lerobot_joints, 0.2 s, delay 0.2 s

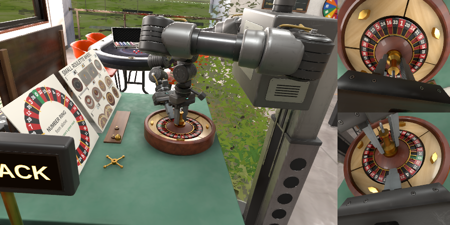R joints 73 38 -101 106 -44 20 37, 382 -95 58, -37 64 -67, 87 49 0, 0. L joints 92 -9 -109 112 -71 -5 166, 345 -30 81, 0 0 -100, 69 72 0, 35. Torso joints 752. Base. Camera 387 861 557, 1 -89 -45, -100 -4 6
{"right_j1.pos": 72.9, "right_j2.pos": 38.5, "right_j3.pos": -101.3, "right_j4.pos": 106.4, "right_j5.pos": -44.3, "right_j6.pos": 20.4, "right_j7.pos": 37.1, "right_grip.pos": 0, "left_j1.pos": 92.4, "left_j2.pos": -9.4, "left_j3.pos": -108.7, "left_j4.pos": 111.7, "left_j5.pos": -71.3, "left_j6.pos": -4.7, "left_j7.pos": 166.0, "left_grip.pos": 31, "t1.pos": 752.3, "forward.pos": 0.0, "left.pos": 0.0, "turn_left.pos": 0.0}

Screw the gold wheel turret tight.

{"right_j1.pos": 72.6, "right_j2.pos": 38.3, "right_j3.pos": -101.5, "right_j4.pos": 105.8, "right_j5.pos": -44.1, "right_j6.pos": 20.3, "right_j7.pos": 36.5, "right_grip.pos": 0, "left_j1.pos": 94.1, "left_j2.pos": -10.2, "left_j3.pos": -111.6, "left_j4.pos": 111.6, "left_j5.pos": -67.8, "left_j6.pos": -4.2, "left_j7.pos": 126.6, "left_grip.pos": 23, "t1.pos": 756.2, "forward.pos": 0.0, "left.pos": 0.0, "turn_left.pos": 0.0}
